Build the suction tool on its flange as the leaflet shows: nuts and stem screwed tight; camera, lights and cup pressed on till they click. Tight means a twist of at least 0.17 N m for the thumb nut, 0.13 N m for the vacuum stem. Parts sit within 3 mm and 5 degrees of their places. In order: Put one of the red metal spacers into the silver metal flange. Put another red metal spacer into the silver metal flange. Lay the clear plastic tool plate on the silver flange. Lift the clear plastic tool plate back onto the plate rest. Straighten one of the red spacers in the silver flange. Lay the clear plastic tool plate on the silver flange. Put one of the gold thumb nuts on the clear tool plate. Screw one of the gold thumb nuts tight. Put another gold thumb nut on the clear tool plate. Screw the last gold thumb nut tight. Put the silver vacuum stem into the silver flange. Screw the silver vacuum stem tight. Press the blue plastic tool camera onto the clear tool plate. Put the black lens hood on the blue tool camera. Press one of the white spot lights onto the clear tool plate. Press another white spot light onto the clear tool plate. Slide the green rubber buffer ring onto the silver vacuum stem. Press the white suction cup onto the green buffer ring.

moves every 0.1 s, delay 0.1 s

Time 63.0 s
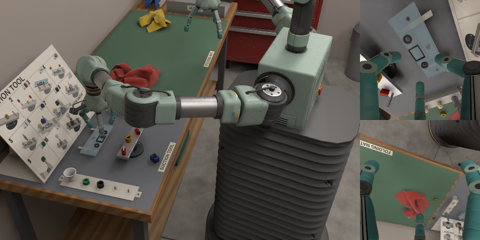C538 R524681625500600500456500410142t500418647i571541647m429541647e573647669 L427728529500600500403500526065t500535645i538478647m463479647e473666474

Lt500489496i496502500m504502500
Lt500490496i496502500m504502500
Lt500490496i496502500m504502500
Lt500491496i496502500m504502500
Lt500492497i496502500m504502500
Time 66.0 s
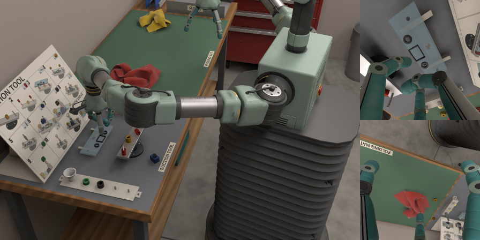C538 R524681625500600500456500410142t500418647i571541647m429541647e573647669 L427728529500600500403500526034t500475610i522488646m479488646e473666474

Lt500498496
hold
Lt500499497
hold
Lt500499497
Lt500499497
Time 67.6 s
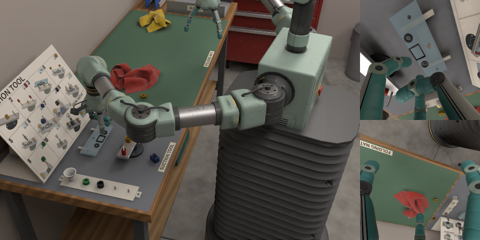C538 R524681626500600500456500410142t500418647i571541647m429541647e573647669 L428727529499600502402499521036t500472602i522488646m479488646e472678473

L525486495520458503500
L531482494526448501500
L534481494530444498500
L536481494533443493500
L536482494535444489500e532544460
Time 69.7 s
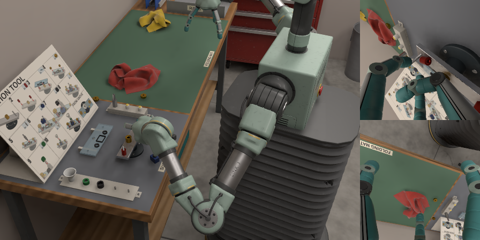C538 R524681625500600500456500410142t500418647i571541647m429541647e573647669 L461728525466556575524583449036t500472602i522488646m478488646e518734437

L500510501
L500510501
L501510500
L501509500
L501508500
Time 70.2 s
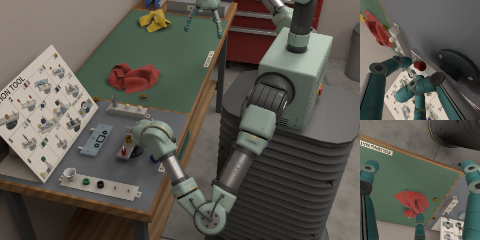C538 R524681625500600500456500410142t500418647i571541647m429541647e573647669 L461733526466556575524583449036t500472602i522488646m478488646e520737437

L501506500
L501504500
hold
hold
hold
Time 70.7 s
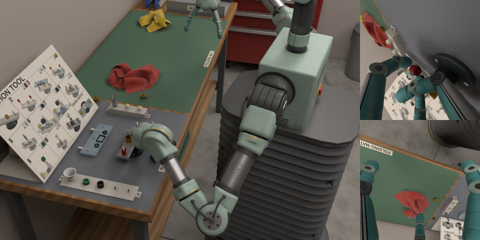C538 R524681625500600500456500410142t500418647i571541647m429541647e573647669 L460735526466556575524583449036t500472602i522488646m478488646e522738438

Li495503500m505503500
hold
hold
Li497501500m505503500
Li495502500m505504500
Li494502499m506504499
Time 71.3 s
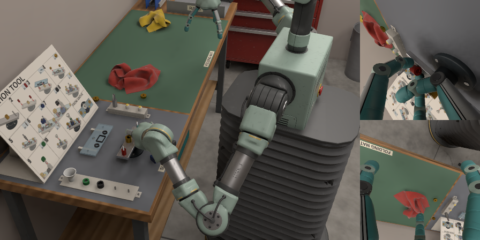C538 R524681625500600500456500410142t500418647i571541647m429541647e573647669 L461734526466556575524583449030t500472602i518490647m484490647e521738438

Li492502498m505505498
Li492502497m503505497
Li491502496m500505497
Li495502497m496504498
Li497501498m494503499
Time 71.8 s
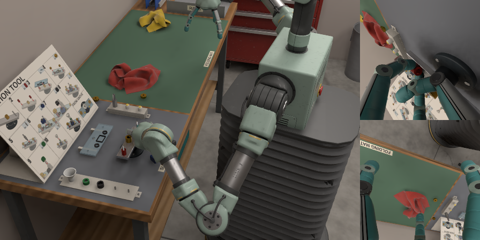C538 R524681626500600500456500410142t500418647i571541647m429541647e573647669 L461734526466556575523583449025t500472602i514491646m486491646e521738438

Lt500500501i501500499m493502500
Li505499500m494501501
Li509498502m495500503
Li505499502m501501502
Li498501502m506503501
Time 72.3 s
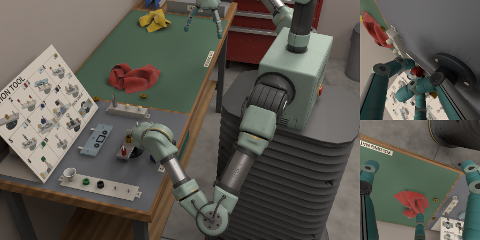C538 R524681625500600500456500410142t500418647i571541647m429541647e573647669 L461734526466556575523583449032t500472603i519490646m479490647e522738438

Lm507502501
Li494502500m507501501
Li491503499m508503499
Li490504498m510505497
Li490504497m508507495
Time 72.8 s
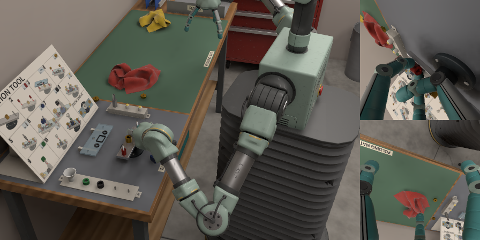C538 R524681625500600500456500410142t500418647i571541647m429541647e573647669 L461734526466556575523583449026t500472603i516491648m488491648e522738437

L499501500500499500500i487505494m504506496
Lm499505497
Lm496505498
Li487504494m495505498
Li487504494
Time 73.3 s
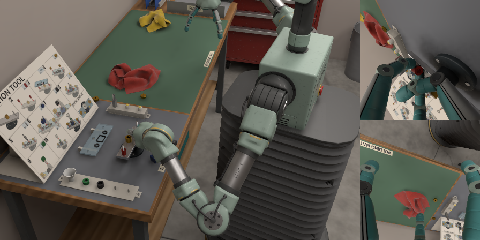C538 R524681626500600500456500410142t500418647i571541647m429541647e573647669 L461734526466556576524583449025t500472603i514492647m486492646e522738438

Li489504494
Li494503496m504505499
Li498503498m506504500
Li503502500m507502501
Li507501502m508500501
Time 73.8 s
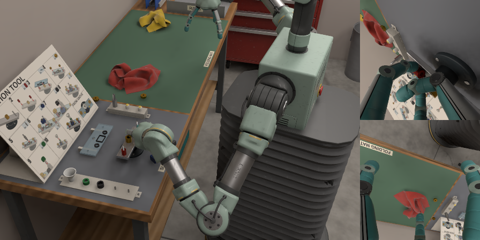C538 R524681625500600500456500410142t500418647i571541647m429541647e573647669 L460734526465556575523583449024t500472603i509493645m482492647e522738438

Li504502500
Li501503500m509502499
Li496504499m508503498
Li492506498
Li491506497
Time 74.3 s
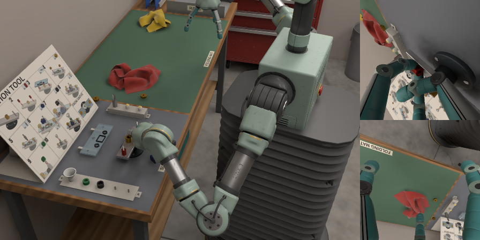C538 R524681625500600500456500410142t500418647i571541647m429541647e573647669 L460734525465556575524583450024t500472603i513492646m486490650e522738438

Li489506495
Li488506493m508503497
Li487506493
hold
hold
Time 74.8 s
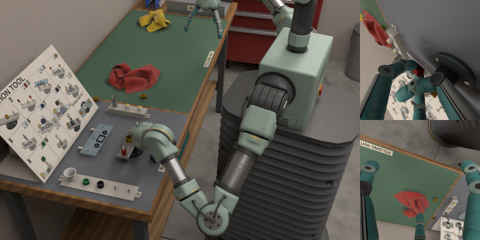C538 R524681626500600500456500410142t500418647i571541647m429541647e573647669 L461734526465556575524583450024t500472603i512493646m486490650e522738438

L501499500
L501496500
L501492500
L502488501498500500500i488504494
L507484502493500498500
L513483503486499495500
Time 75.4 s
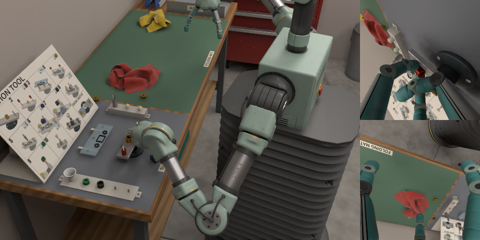C538 R524681625500600500456500410142t500418647i571541647m429541647e573647669 L461732526465557575524582448022t500472603i510496645m484492650e519736437

L517485504479498492500
L519488505474497491500e443450510
L520490506472497490500
L519492507471497490500
L517493508471497490500
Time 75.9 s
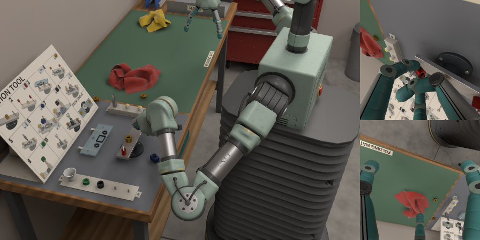C538 R524681625500600500456500410142t500418647i571541647m429541647e573647669 L468728527472581551534559427022t500472603i509497645m484492650e496716442

L515494510471497490500
L514495513470497490500
L513496517466497489500
L511496520463496488500
L509499525458496488500
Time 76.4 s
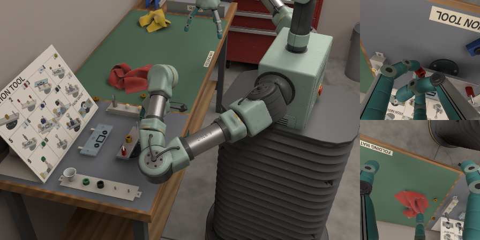C538 R524681625500600500456500410142t500418647i571541647m429541647e573647669 L474727531484598510544516412022t500472603i509497645m484491650e476695465

L506504530455495487500
L502513532455495488500
Re499501500 L499524531459495489500e499465599
L497528523470496493500e504483577
L497525513482498497500e505495548
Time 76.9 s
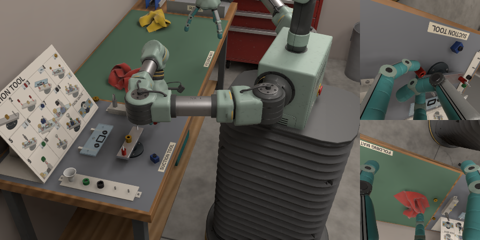C538 R524681626500600500456500410142t500418647i571541647m429541647e573647669 L476732542503586450547454424022t500472603i509497645m484491651e471676505

L499517504493499499500e503503522
Le502504508
hold
hold
hold
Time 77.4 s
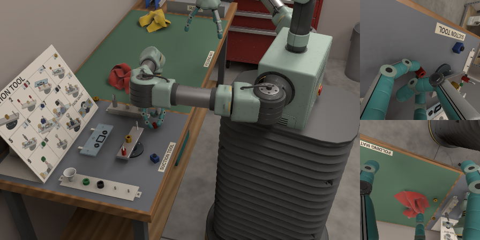C538 R524681626500600500456500410142t500418647i571541647m429541647e573647669 L475738544506580441547446430022t500472603i509497645m484491651e471677510

L500499500
L500495499
L500490499
L500481498500499501500e501480503
L498472497500499502500e502470501
L491462492501499506500e503456496
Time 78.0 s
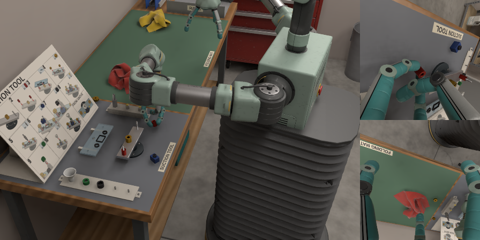C538 R524681626500600500456500410142t500418647i571541647m429541647e573647669 L474733544505581441548446431022t500472603i509497645m484491651e472672510

L483457486502500511500e504452487
L473462478503500516500e503458478
L468474474503500518500e501474472
L471489476503500516500
L479498483502501511500
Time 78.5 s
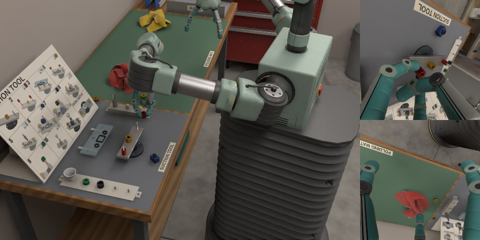C538 R524681626500600500456500410142t500418647i571541647m429541647e573647669 L464720537489582444557459429022t500472603i509497645m484491651e472657501

L489502491501501506500
hold
hold
L502499499500500501500
hold
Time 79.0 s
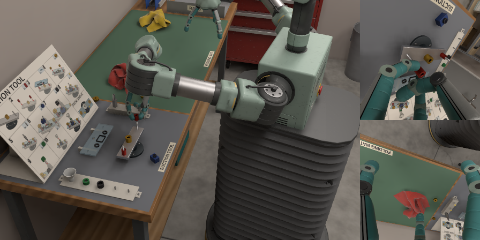C538 R524681626500600500456500410142t500418647i571541647m429541647e573647669 L461721535484582445559463428022t500472603i509497645m484491651e472657498

L501499499
hold
hold
L501501499
L501503498
L501505498
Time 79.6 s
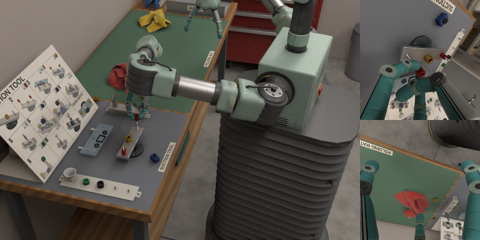C538 R524681626500600500456500410142t500418647i571541647m429541647e573647669 L461721534484582445559463428022t500472603i509497645m484491651e472658498

L500506499
L500505499
L500505500
hold
L501501499
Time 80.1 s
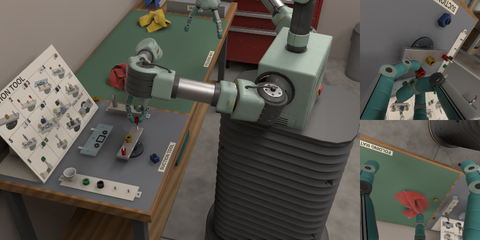C538 R524681626500600500456500410142t500418647i571541647m429541647e573647669 L460724534484582445559463428022t500472603i509497645m484491651e472660498

hold
hold
L501503499
L501508499
L502514499
L501516499
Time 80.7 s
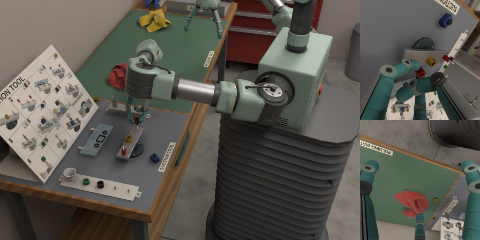C538 R524681626500600500456500410142t500418647i571541647m429541647e573647669 L460726534484582445559463428022t500472603i509497644m484491651e471662498

L501514499
L501511499
L501506500
hold
hold
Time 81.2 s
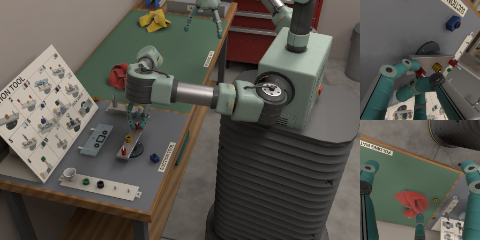C538 R524681626500600500456500410142t500418647i571541647m429541647e573647669 L461731534484582445559463428022t500472603i509497644m484491651e471665498

L501499499
hold
hold
hold
Li506497500m496497501
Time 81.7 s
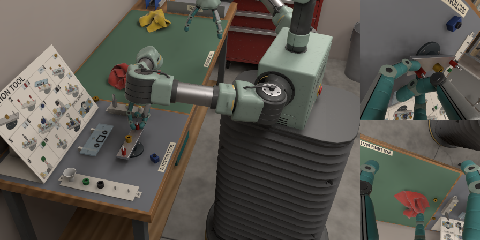C538 R524681626500600500456500410142t500418647i571541647m429541647e573647669 L461731534484582445559463428022t500472603i509497644m484491651e471665498

Lt500500498m493496500
hold
Li506497499
Li505496499m500501500
Li505496499m502501500
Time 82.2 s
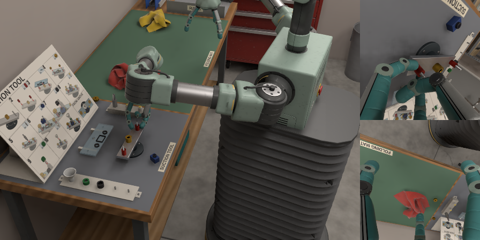C538 R524681626500600500456500410142t500418647i571541647m429541647e573647669 L461731534484582445559463428029t500472601i513495643m478488651e471665498

Lt500500501i505496499m503502500
Li506496499
Lt500500501i507496500
Lt500500501i510495502
Li513494504
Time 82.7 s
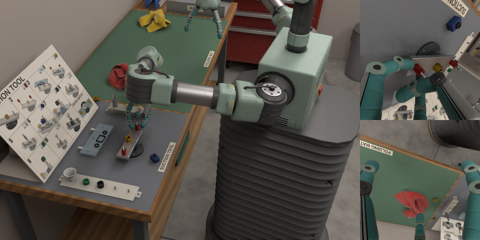C538 R524681626500600500456500410142t500418647i571541647m429541647e573647669 L461731534484582445559463428032t500472602i519490640m480489651e471665498

Li507496503m499499499
Li499500503m497498499
Li494501502m495496499
L501495500m496497499
L502488502i497501501m498498498
